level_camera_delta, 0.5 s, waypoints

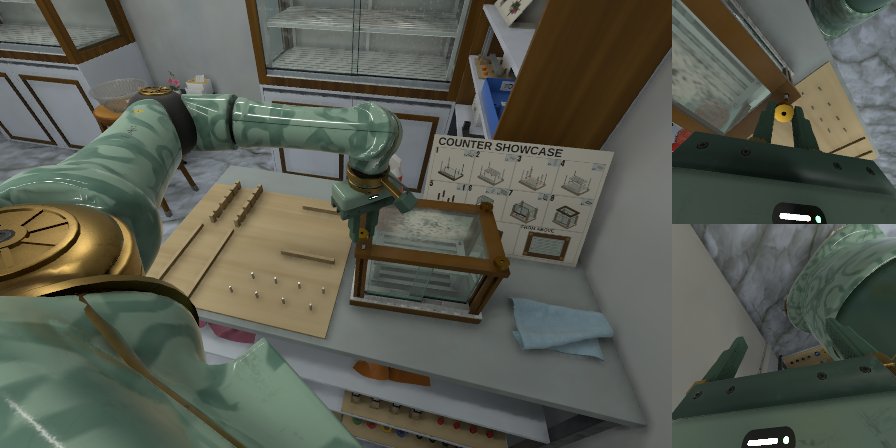R 158 876 -284, 1 100 1, -91 1 42, 110. L 51 428 407, -1 100 0, -90 -1 -44, 24. Base. Camera 1517, 0 71 71, 100 0 0

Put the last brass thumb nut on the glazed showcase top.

R500500500 L504509490500499499492 B500500500
